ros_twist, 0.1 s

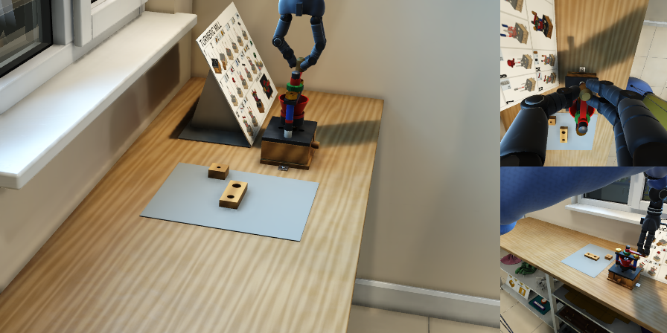R 779 -364 220, -5 0 -100, -99 -15 5, 7, tips 0 -16 175, 15 13 177, -15 15 177. Base. Camera 262 1483 814, 29 -86 -42, -94 -35 6

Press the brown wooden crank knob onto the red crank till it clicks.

twist: {linear: {x: -0.001, y: 0.001, z: 0.018}, angular: {x: 0.00, y: 0.00, z: 0.00}}
gripper: {position: 0.000}
thumb: {thumb_x: 0.000, thumb_y: 0.000, thumb_z: 0.000}
index: {index_x: 0.000, index_y: 0.000, index_z: 0.000}
middle: {middle_x: 0.000, middle_y: 0.000, middle_z: 0.000}
cmd_vel: {linear: {x: 0.000, y: 0.000}, angular: {z: 0.00}}
